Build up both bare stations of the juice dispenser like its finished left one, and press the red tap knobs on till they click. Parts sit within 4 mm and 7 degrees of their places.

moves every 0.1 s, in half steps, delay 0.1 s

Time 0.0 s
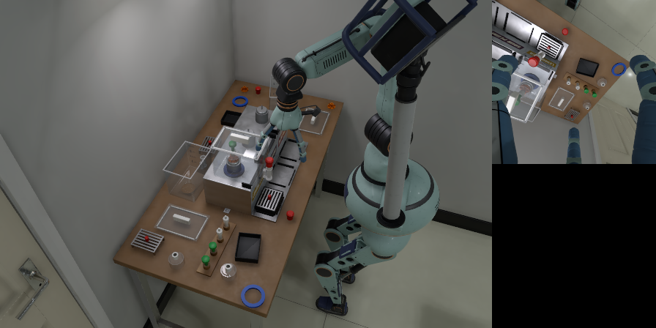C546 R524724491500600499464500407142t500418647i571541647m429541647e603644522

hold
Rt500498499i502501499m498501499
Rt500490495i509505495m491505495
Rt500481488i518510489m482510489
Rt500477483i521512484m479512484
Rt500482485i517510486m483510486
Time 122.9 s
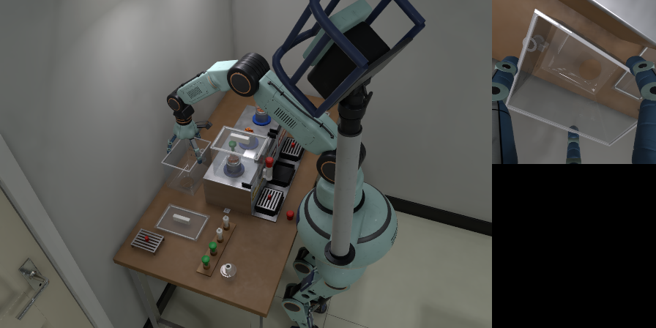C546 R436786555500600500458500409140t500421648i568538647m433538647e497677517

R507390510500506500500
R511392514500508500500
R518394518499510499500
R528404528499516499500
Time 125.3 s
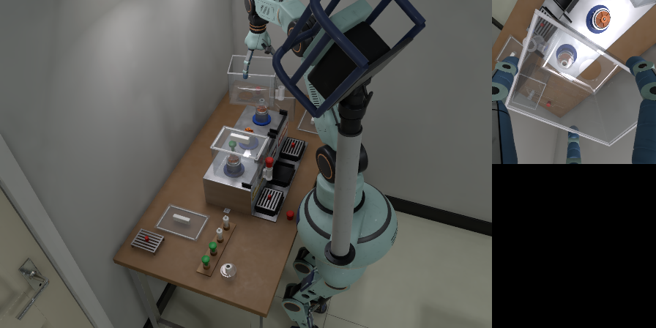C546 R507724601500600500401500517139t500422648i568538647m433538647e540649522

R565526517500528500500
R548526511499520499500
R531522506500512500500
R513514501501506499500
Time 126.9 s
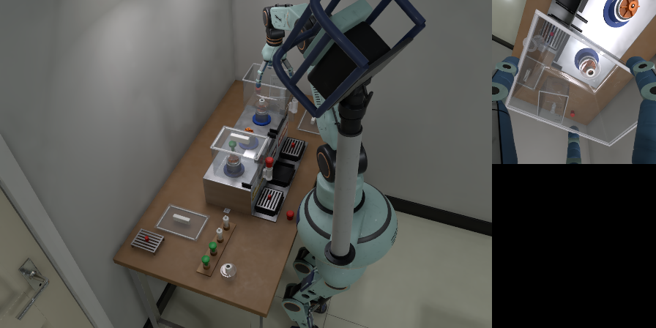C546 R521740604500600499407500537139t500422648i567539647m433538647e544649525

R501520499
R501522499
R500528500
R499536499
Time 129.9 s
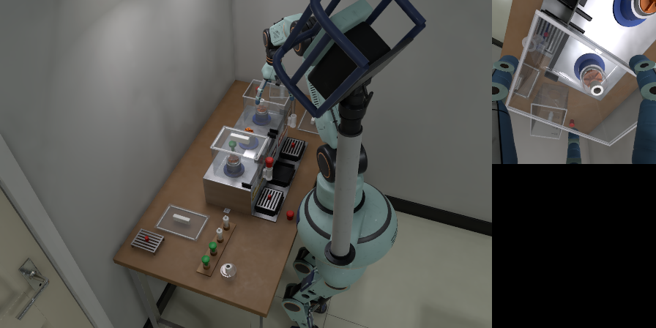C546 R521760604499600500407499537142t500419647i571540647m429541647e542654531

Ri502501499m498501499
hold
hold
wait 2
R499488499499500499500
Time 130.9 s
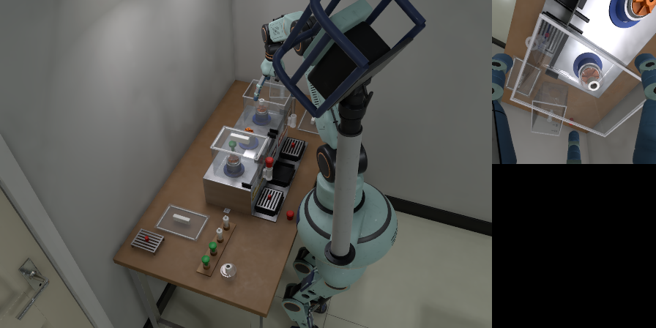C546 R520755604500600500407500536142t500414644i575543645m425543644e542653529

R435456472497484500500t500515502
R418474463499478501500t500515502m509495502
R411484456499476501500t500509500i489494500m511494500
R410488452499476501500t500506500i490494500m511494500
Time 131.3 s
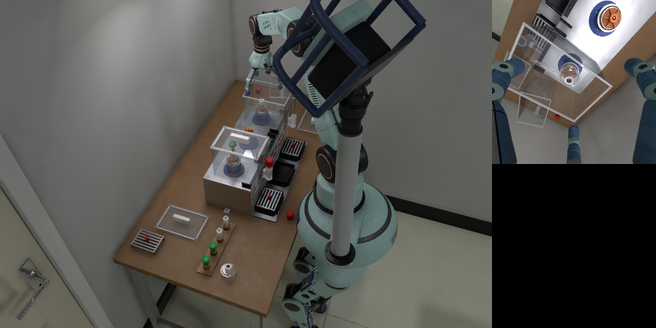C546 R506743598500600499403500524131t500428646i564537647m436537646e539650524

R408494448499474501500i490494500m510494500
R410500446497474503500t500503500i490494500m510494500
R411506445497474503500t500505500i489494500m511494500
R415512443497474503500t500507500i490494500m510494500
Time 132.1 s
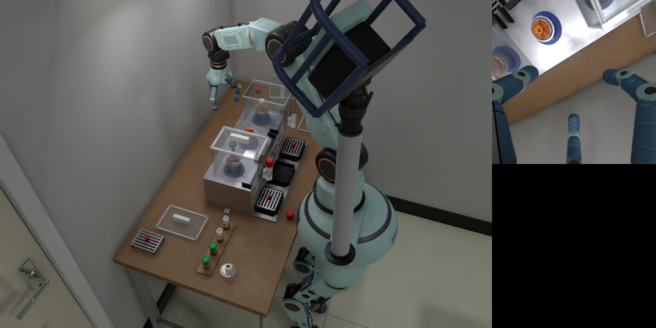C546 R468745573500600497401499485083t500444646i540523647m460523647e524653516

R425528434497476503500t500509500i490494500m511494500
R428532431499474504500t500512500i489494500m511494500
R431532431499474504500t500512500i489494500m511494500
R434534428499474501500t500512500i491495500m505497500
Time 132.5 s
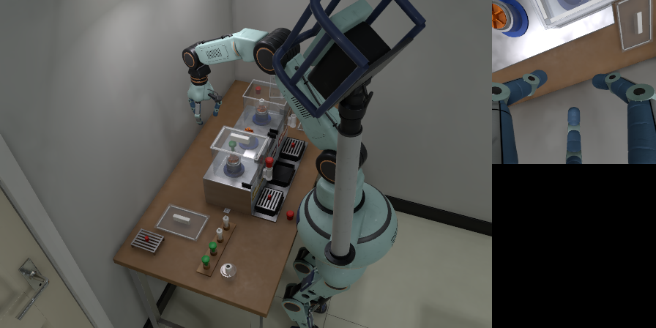C546 R451752558499600495406497466057t500456646i529516647m472516647e516656512

R434534428499476501500t500512500i495497500m505497500
R436538425497476503500t500512500i497498500m503498500
R441540424499474504500t500503500i498499499m502499499
R445542425499476504500t500511496i483490492m518490492
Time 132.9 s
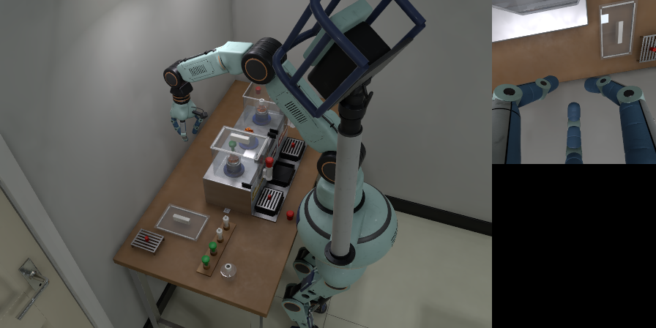C546 R438758544499600494413496451037t500469647i521512647m478513647e507661508

R446546424497476503500t500504500i499500500m501500500
R448552425497476503500t500513495i486492493m514492493
R451554425500478503500t500499502i508505503m492504503
R455556424500478503500i507504503
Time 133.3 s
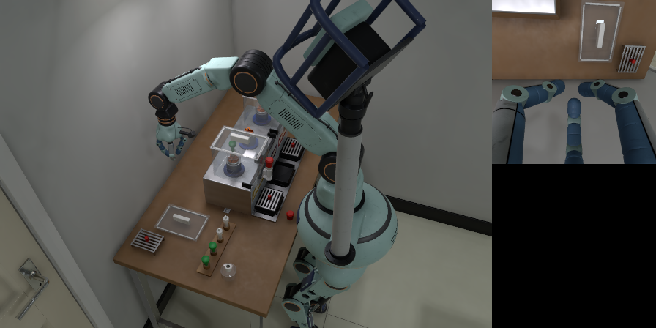C546 R424770525498600492425494434018t500480645i513508644m487508644e498667502

R458558424499478504500t500495503
R460560424499480504500
R460558424499480504500
R462560422497478503500
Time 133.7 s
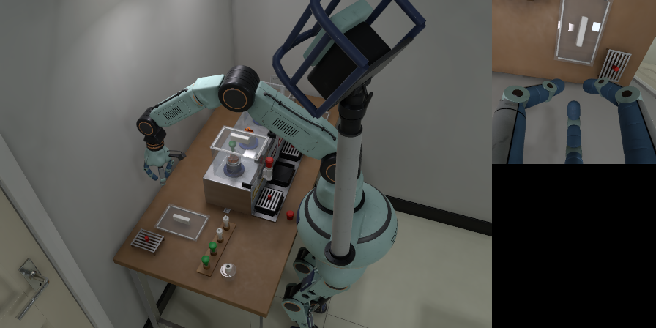C546 R415783508498600492437492422028t500478646i519511647m481511646e489676496

R465562422499478501500
R466564421500480503500
R469564421499480504500
R472566426499482504500
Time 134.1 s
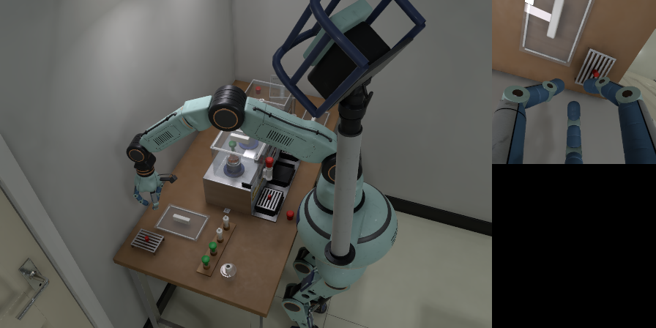C546 R407796491498600491451491413029t500477647i519511647m481511646e481687488

R476568436499484504500
R482560450500488503500
R489546469499492501500
R496528484499496501500
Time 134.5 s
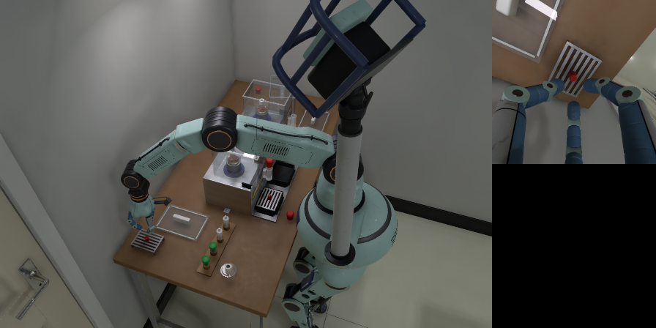C546 R401811476497599490462490408029t500477647i519511647m481511646e476700481

R499512493
hold
hold
hold
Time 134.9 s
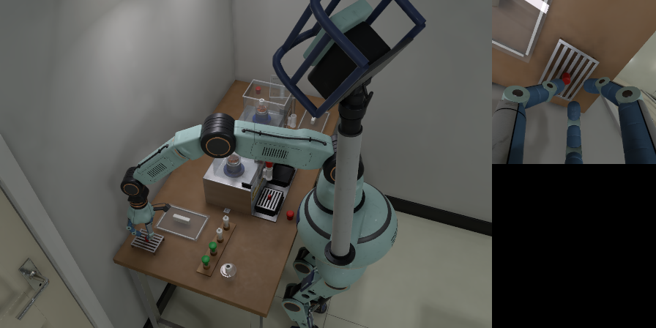C546 R401815474497599490464489407029t500477647i519511647m481511646e475704480

R494510508
R490522516501502501500
R492534511
R497540503t500504500i497498500m503499501
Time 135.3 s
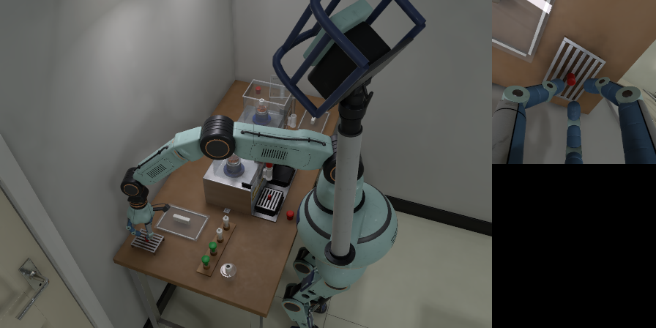C546 R399818476496599490463490408029t500477647i519511647m481511646e474706481

R500538500t500504499i495497498m504498499
R500530500t500503500i497498500m503499500
R500518500t500504498i494496497m506497497
Rt500499500i501500500m499500500
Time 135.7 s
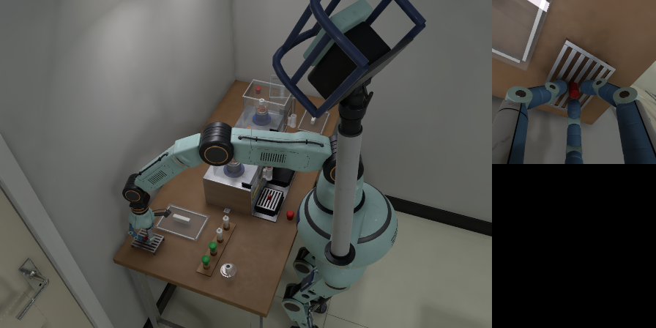C546 R399825476496599490463490408022t500481646i516509646m484510646e473713481

Rt500499501i501501501m499500501
Rt500502502i499499502m501499502
Rt500503501
Rt500505500i496498500m504498500
Rt500506500i495497500m505497500
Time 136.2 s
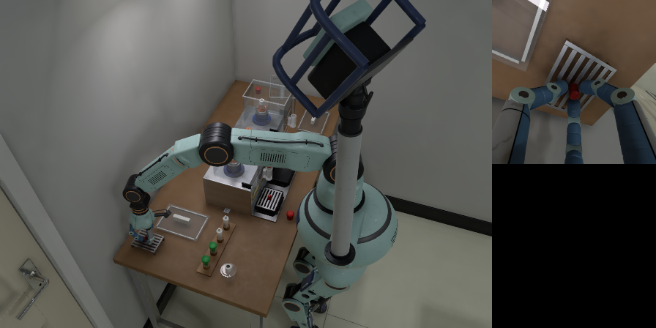C546 R399825476496599490463490408018t500483647i514508647m485508647e473713481

Rt500506500i495497500m505497500
Rt500501500i499500500m505497500
Rt500504498i495497497m504498498
Rt500509495i488493493m511494493
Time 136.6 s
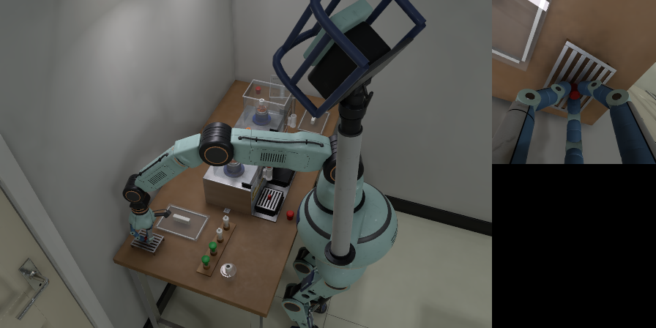C546 R399825476496599490463490408011t500486648i512507648m489506648e473713481

Rt500512494i485491491m513493491
hold
hold
hold
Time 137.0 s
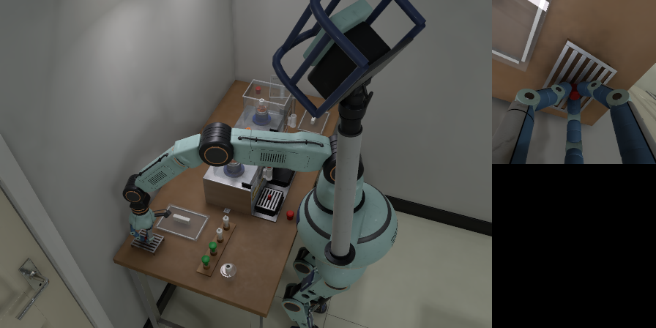C546 R399826476496599490463490408009t500488647i511507647m490506646e473713481

R500478500m512493493
R500450500
R500422500
R500408500i486491491
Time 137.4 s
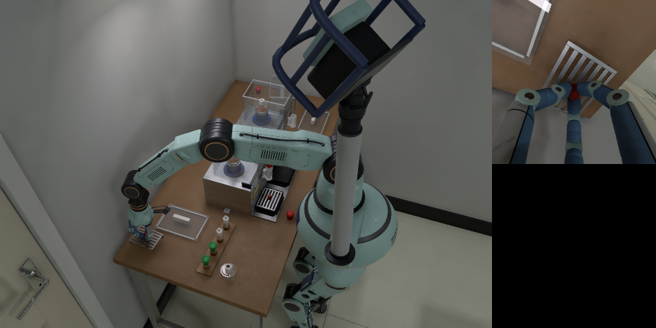C546 R399818476496599490463490408009t500488647i511507647m490506646e474709481

R499404501t500513493i484490490m514492491
R500414500t500514493i483489489m516491490
R500432500t500515492i482488488m517491489
R500456500
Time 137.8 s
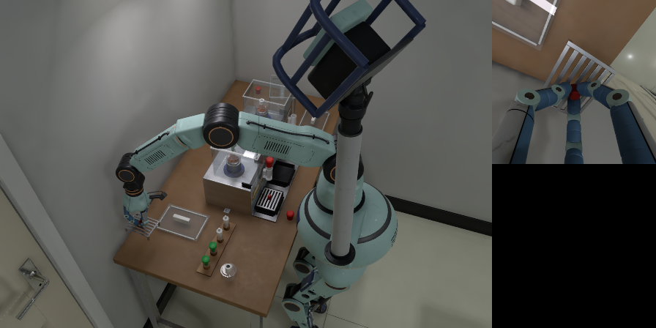C546 R399799476496599490463489408008t500488647i511507647m490506646e477695481

R500478500t500514492
hold
hold
hold
B497500500
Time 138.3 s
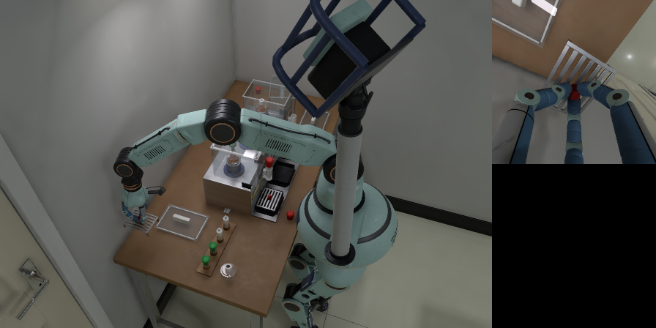C546 R399794476496599490463490408008t500488646i511506647m490506646e479692481

B489498500
B477496500
B465493500
B455492501
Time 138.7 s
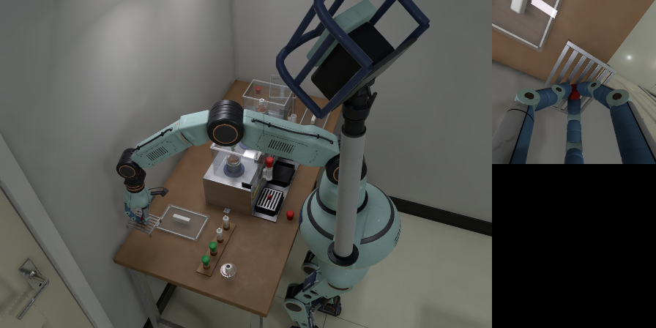C546 R403795475497599490463490408008t500488646i511506647m490506646e483692480

B448490501
B442489500
B438489500
B438489501
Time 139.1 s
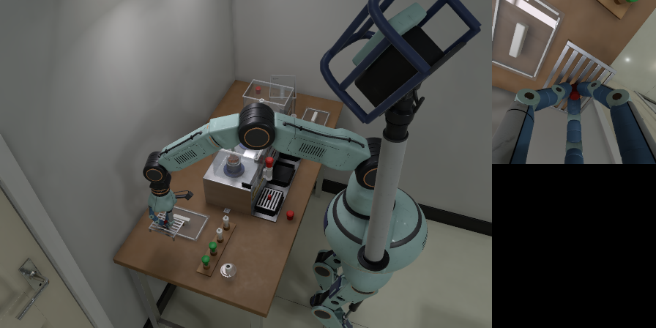C546 R426795471496599490463490408008t500488646i511506647m490506646e506692475

B440489501
B443490500
B450491500
B458492500
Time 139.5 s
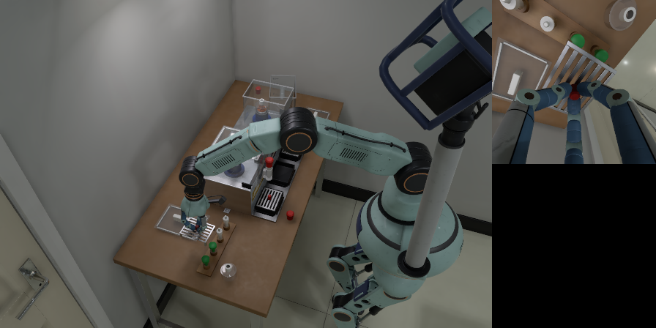C546 R450794465496599490463490408008t500488646i511506647m490506646e533692470

B468494500
B479496500
B491498500
hold
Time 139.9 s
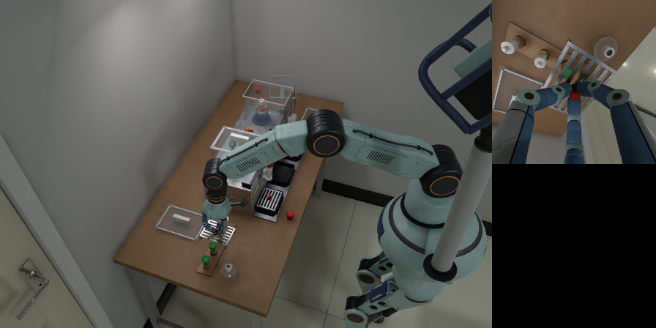C546 R469794462496599490463489408008t500488646i511506647m490506646e548692467

hold
hold
hold
hold
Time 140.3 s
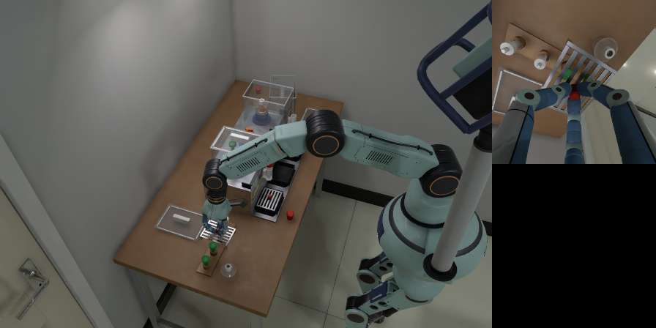C546 R468795462496599490463490408008t500488646i511506647m490506646e548692467

hold
hold
R524496499500504500500
R551490497500510500500
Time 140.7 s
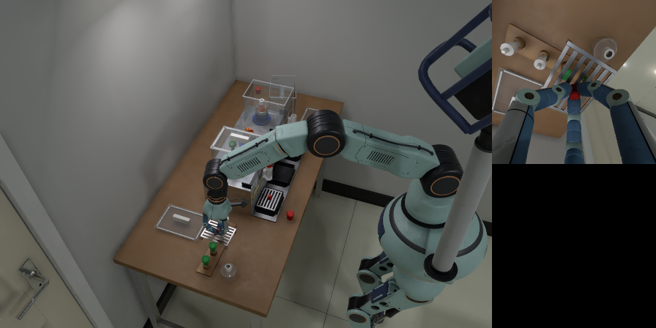C546 R468795462496599490463490408008t500488646i511506647m490506646e548692467

R576484497500516500500
R596482497501520499500i482487488
R605482500501522499500
R607486503500522497500
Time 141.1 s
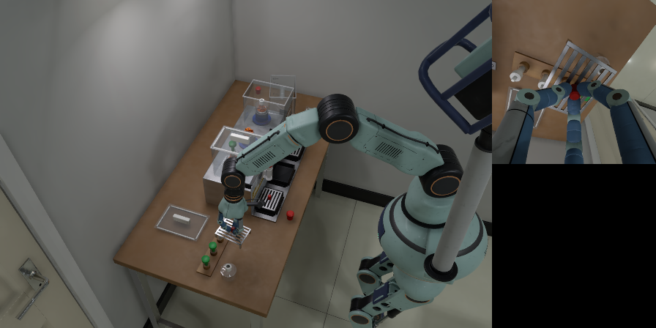C546 R484792462495599491453490412008t500488646i511506647m490506646e556676467

R606488507500524497500
R605490512501526496500
R602492517501526496500
R599496523500528497500
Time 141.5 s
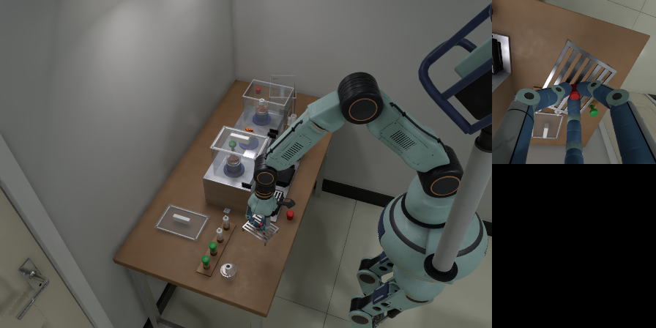C546 R508789463494600493438491422008t500488646i511506647m490506646e568661468

R596496531500530497500
R589498538501532499500
R583500547501534499500
R575502553501532499500
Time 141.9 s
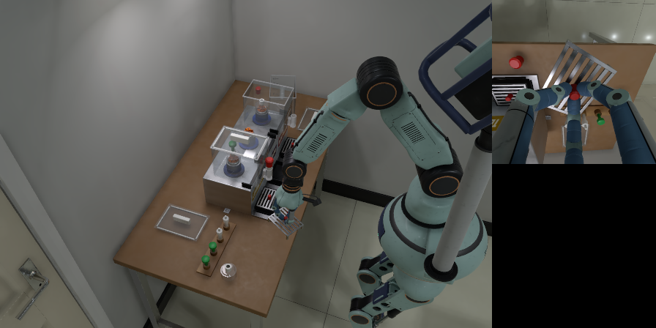C546 R526789469494600494423492436008t500488646i511506647m490506646e578652471

R563504561501532499500
R555506569500534497500
R542508577501534499500
R531510582501534499500
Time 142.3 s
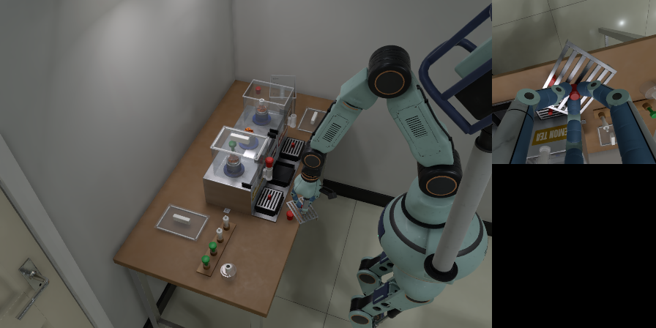C546 R543790483493600497408492461008t500488646i511506647m490506646e585649477

R520512588500534500500
R510514595501534501500
R498516598503532500500
R490518598503530500500
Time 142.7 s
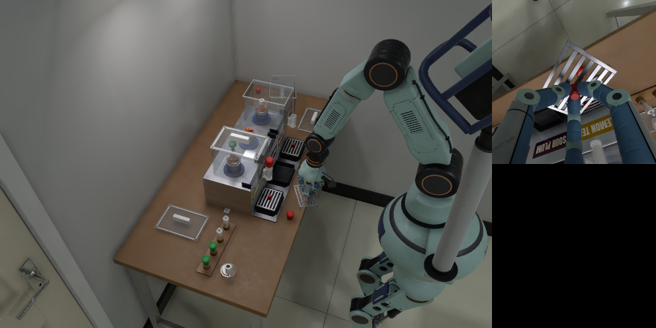C546 R548792503492600499401492486008t500488646i511506647m490506646e585651487

R483520599501528501500
R476522598501526501500
R469524599501526501500
R466526596501524501500
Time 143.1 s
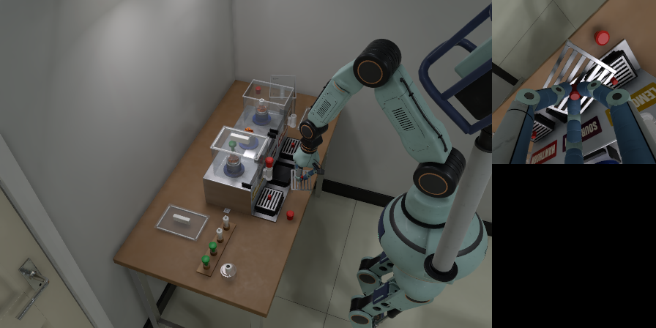C546 R544797525491600501401491508008t500488646i511506647m490506646e582658499

R462530595501522501500
R459532589501522501500t501514493i482487487m516491490
R459538583501520501500
R464542572501516501500
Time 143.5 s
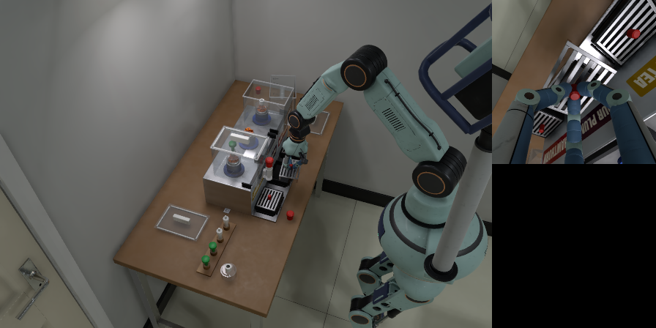C546 R536803546491600502404491526008t500488646i511506647m490506646e578669510

R473538549501510501500
R484530527501506501500
R493516513501504501500
hold
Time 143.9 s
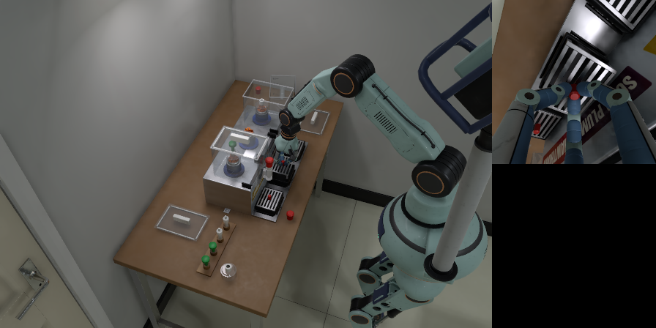C546 R530812557491600503406491534008t500488647i511506647m490506646e574681517

R499500499501500501500
R500500497
hold
hold
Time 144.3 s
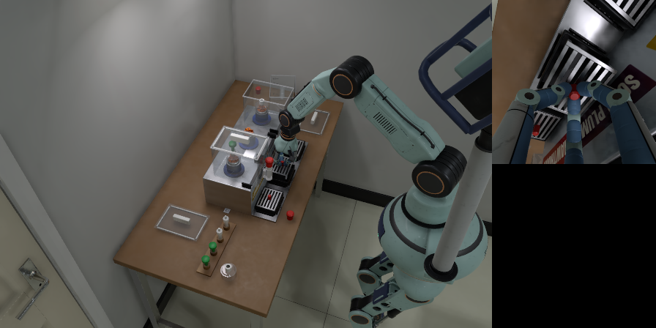C546 R530812558491599504407490535008t500488647i511506647m490506646e574682518

R500504500497500497500
R501508501496500496500
R501510501494500497500
R501510501496500499500
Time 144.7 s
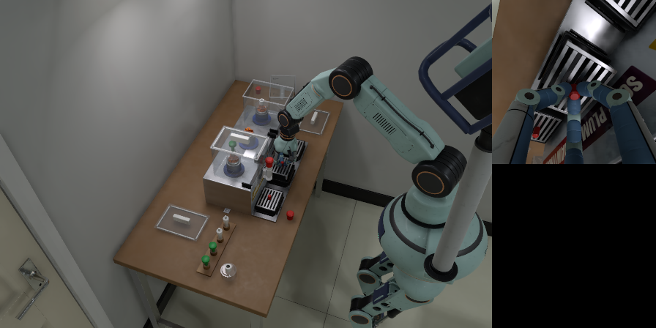C546 R530814558492600501407492535008t500488647i511506647m490506646e573683518

R500512500499500499500
R499510499
R499510499
R500512500
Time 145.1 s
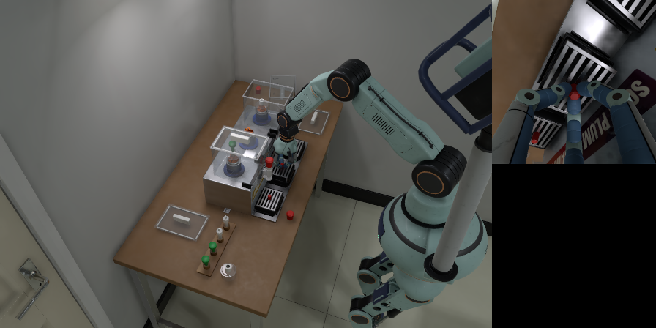C546 R530816558493600500407494535008t500488647i511506647m490506646e572685519

R501512501
R500510500
R500510500
R500510500
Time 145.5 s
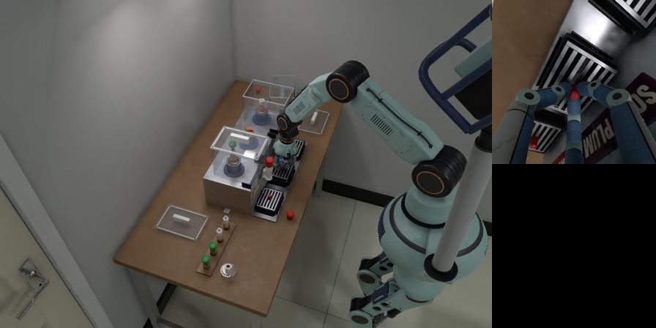C546 R530819558493600500407494535008t500488647i511506647m490506646e572687520

R500510500t501514492m515491490
R500510500
R500510500t501514492
R500510500t501514493m515491491
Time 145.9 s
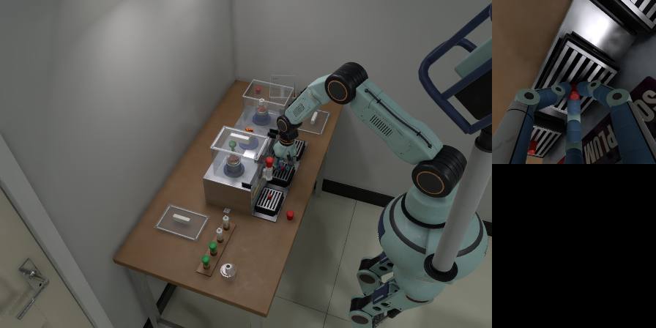C546 R530821558493600500407494535008t500488646i511506647m490505646e571689521

R500510500
R500508500
R500500500
hold
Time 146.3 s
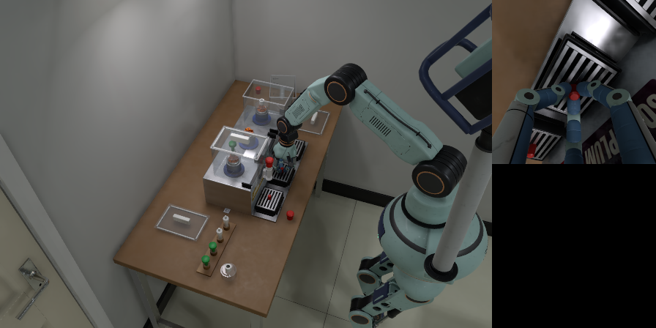C546 R530822558493600500407494535008t500488647i511506646m490505646e571690521

R500500500
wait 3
Rt501511494i486490491m511494493
Rt500504498i495496497m504498498
Rt500499500i501500500m499500500
Rt500497500i503502500m497501500
Rt500495500i504502500m496502500
Rt500493500i506503500m494504500
Rt500495500i504503500
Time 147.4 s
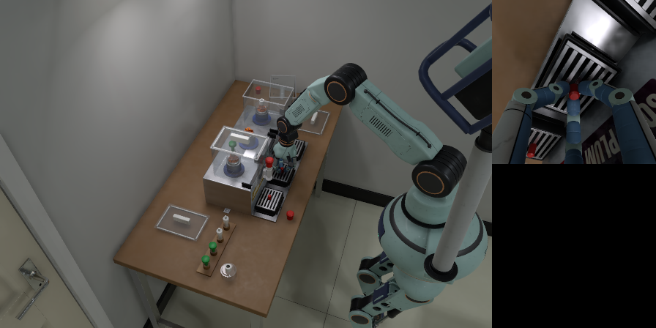C546 R530822558493600500407494535014t500484647i514507647m487507646e571690521

Rt500498500
R500496500m499501500
R501476499500498500500
R501454496500496500500t500494500i505503500m495503500
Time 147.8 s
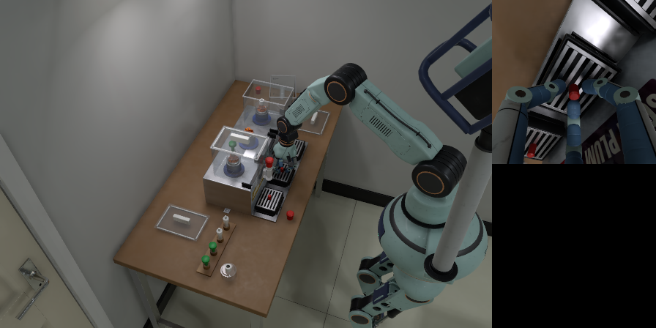C546 R530822558493600500407494535024t500480647i517510647m482510646e571690521

R509438489499488499500t500489500i509505500m491506500
R516432479497478500500
R523446463496464501500
R530468448494452500500
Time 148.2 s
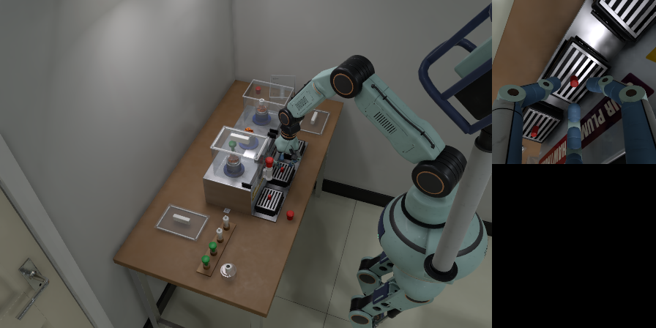C546 R532810555493600499404494526041t500471647i524514647m476514646e575679517

R530484442494444500500
R527490439494440503500
R523496438493440504500
R519500436493438504500
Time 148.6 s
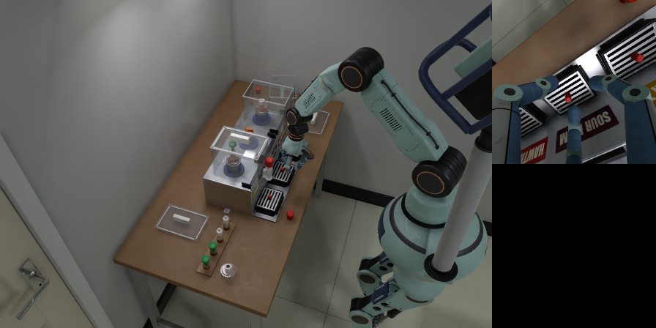C546 R538805543493599493401492486045t500469647i526515647m474516646e578671512

R512504435493438504500
R504506436493438507500
R500510435493440510500
R496512434493440510500
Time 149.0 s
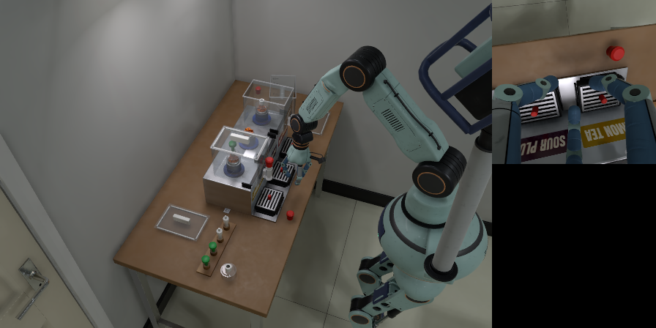C546 R541805530494599486416488448046t500469647i526515647m474516646e577668508

R489516435493440510500
R483520435493442513500
R480528438493446513500
R480534446494452511500
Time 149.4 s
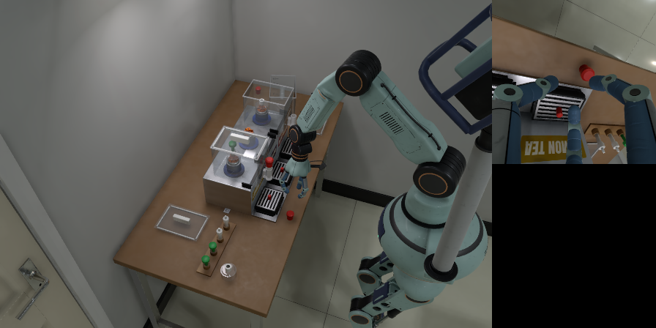C546 R539809513494597478453478414046t500469647i526515647m474516646e573670504

R485534462497466508500
R489530477497478506500
R496518490
R497506497499498501500
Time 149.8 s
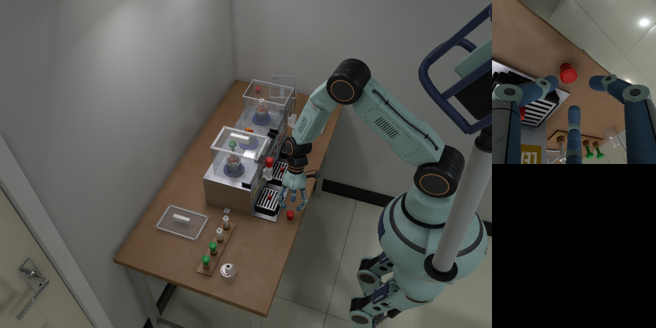C546 R535816504495596473480473406046t500469647i526515647m474516646e567675503

hold
hold
R500514500
R497530500
